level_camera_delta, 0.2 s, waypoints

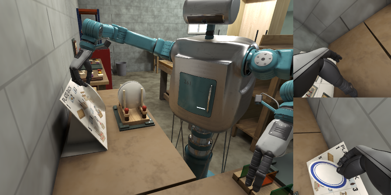R -253 226 681, 14 98 14, -70 20 -69, 0, tips 16 42 122, 23 56 124, 6 56 123. L 294 337 323, 0 100 0, 74 -1 67, 96, tips 15 12 123, 21 -106 124, 4 -106 125. Base. Camera 516, 0 39 92, 100 -1 0

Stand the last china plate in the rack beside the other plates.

R500499500499499500501t501513495i499494498m501496498 L500500500500500500500 B500500445
